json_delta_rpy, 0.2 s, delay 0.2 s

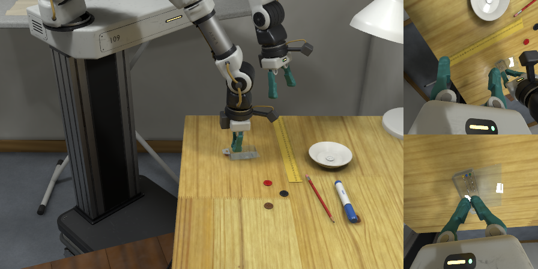R 463 22 35, -1 -2 -100, 81 -59 0, 1. L 474 179 146, 29 3 -96, 11 -99 0, 72. Camera 1243 -843 814, -61 58 -54, 69 72 -1

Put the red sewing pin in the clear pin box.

{"right": {"position": {"x": -6.1, "y": -2.6, "z": 27.6}, "rotation": {"roll": 0.1, "pitch": -0.4, "yaw": 0.0}, "grip": 0.23}}
